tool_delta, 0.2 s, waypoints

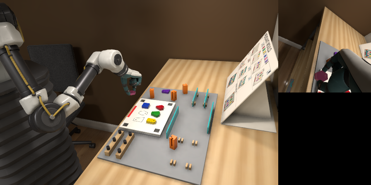R -86 471 859, 0 100 -1, 61 0 79, 12, tips 15 28 124, 15 65 125, 7 45 63, -10 42 56, -22 42 51. Base. Camera 559, -5 49 87, 99 10 0

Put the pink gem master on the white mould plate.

R500500500500500500488t500513496i502488497m500499501r500501500l500500500 B508484461
